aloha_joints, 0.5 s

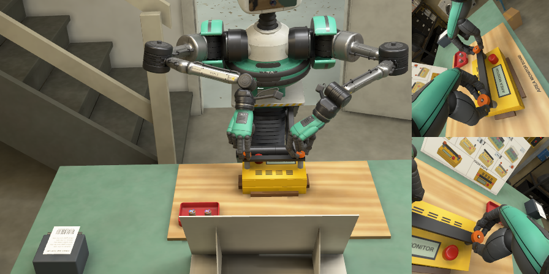R joints 116 37 -104 110 65 -79 90, 535 -82 130, 1 2 -100, 97 -23 0, 17, tips 13 30 124, 24 63 125, 5 62 124, -10 43 56, -22 42 51. L joints 107 44 -96 90 117 -59 -37, 537 86 131, 0 1 -100, -23 97 0, 17, tips 16 -30 124, 24 -62 125, 5 -61 125, -10 -42 56, -22 -42 51. Torso joints 233. Base. Camera 2077 -64 1151, -85 -8 -53, -6 100 -6
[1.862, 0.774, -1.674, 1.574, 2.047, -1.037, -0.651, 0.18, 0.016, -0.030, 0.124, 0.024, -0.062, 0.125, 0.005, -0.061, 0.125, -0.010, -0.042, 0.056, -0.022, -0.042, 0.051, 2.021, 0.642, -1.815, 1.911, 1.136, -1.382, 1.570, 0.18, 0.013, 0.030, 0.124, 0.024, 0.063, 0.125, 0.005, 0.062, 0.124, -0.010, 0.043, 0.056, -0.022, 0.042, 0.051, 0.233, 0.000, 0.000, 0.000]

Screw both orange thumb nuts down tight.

[1.767, 0.485, -1.560, 1.097, 2.245, -1.590, -1.499, 0.03, 0.016, -0.061, 0.111, 0.021, -0.047, 0.119, 0.006, -0.045, 0.118, -0.010, -0.043, 0.055, -0.021, -0.042, 0.051, 2.009, 0.357, -1.824, 1.613, 1.342, -1.803, 2.213, 0.02, 0.022, 0.063, 0.110, 0.021, 0.044, 0.118, 0.005, 0.047, 0.118, -0.011, 0.042, 0.056, -0.021, 0.041, 0.051, 0.233, 0.000, 0.000, 0.000]
